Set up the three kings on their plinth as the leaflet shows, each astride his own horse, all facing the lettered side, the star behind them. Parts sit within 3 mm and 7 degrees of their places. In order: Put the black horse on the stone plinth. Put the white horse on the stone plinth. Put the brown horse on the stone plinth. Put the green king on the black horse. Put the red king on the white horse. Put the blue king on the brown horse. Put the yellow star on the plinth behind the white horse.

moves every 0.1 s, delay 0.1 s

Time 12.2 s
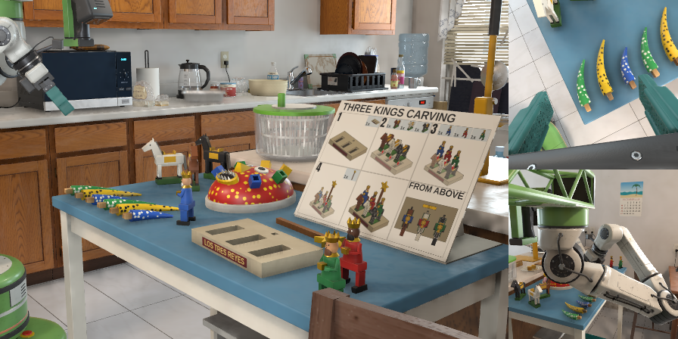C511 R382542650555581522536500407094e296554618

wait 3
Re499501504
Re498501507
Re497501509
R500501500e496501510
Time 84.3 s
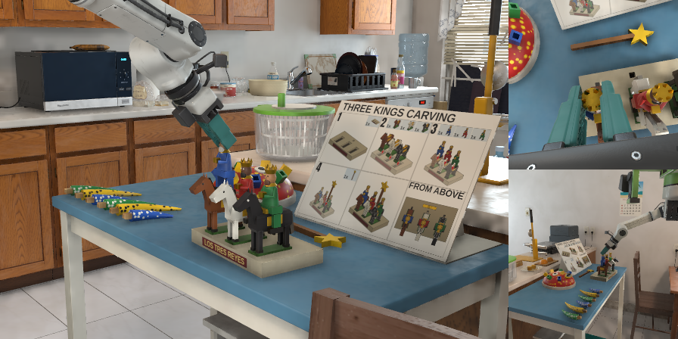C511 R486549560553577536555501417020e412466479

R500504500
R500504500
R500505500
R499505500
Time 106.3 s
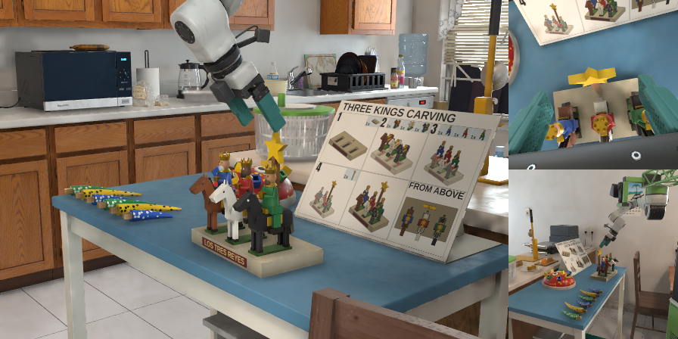C511 R503536547549581533556500417093e498443464

R489494494e496505489
Re498502497
hold
R500499500
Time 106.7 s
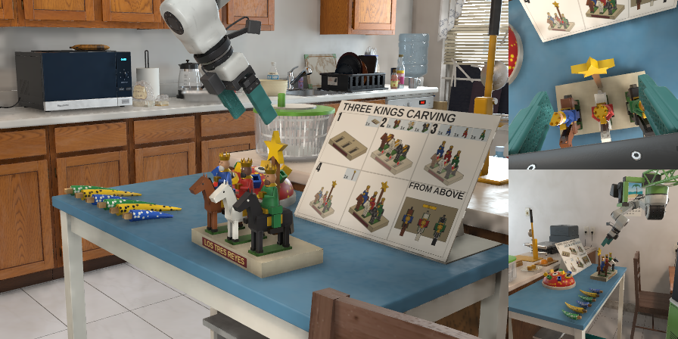C511 R500534545549581533556500417093e496445458

hold
hold
hold
hold
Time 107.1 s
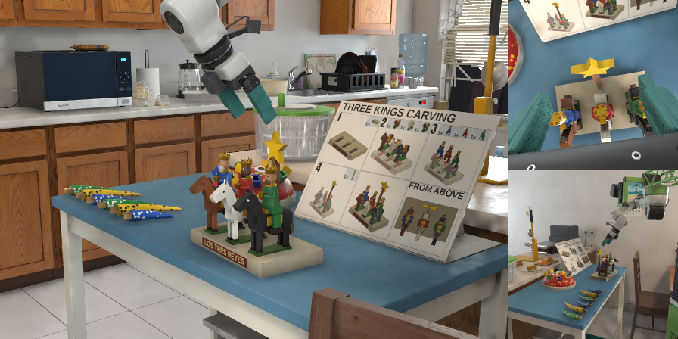C511 R500534545549581533556500417093e496445458

hold
hold
hold
hold
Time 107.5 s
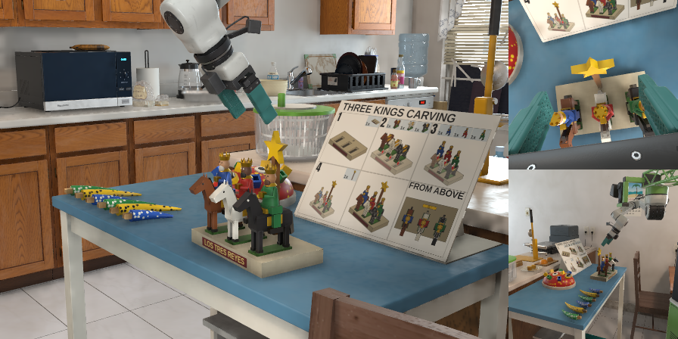C511 R500534545549581533556500417093e496445458

hold
hold
hold
hold
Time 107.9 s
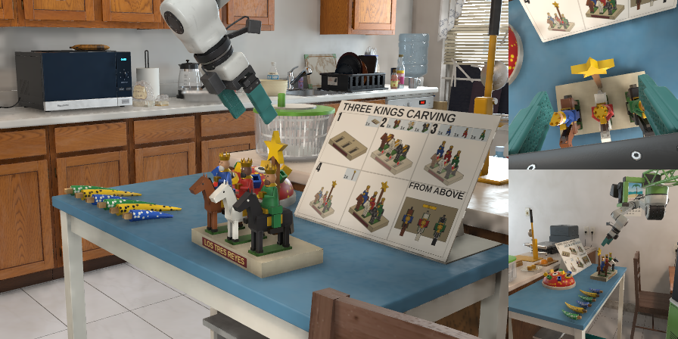C511 R500534545549581533556500417093e496445458

done
